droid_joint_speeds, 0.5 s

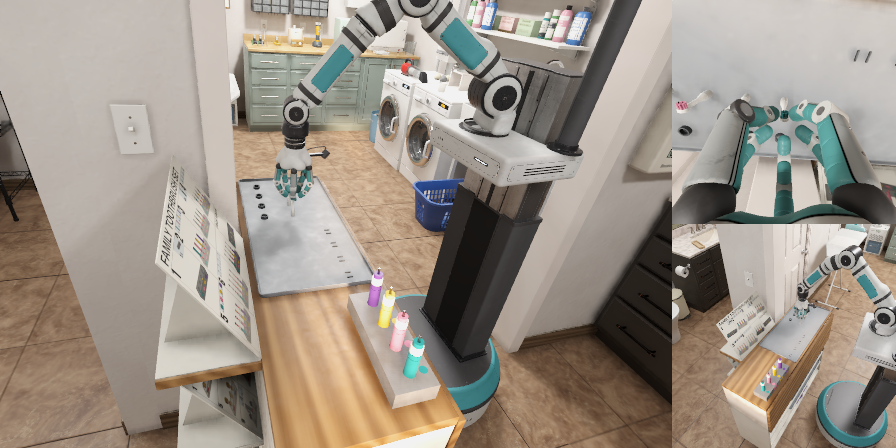R joints 15 46 97 0 37 -52, 599 -144 90, 0 0 -100, 80 60 0, 30, tips 0 -23 147, 22 -7 147, 13 19 147, -13 19 147, -22 -7 146. Torso joints 814. Base. Camera 902 851 632, -35 -77 -53, -93 37 9

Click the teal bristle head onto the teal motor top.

[0.00, 0.26, -0.09, 0.00, -0.17, -0.01, 0.81, 0.000, 0.000, 0.000, 0.000, 0.000, 0.000, 0.000, 0.000, 0.000, 0.000, 0.000, 0.000, 0.000, 0.000, 0.000, 0.000, 0.000, 0.000, 0.000]
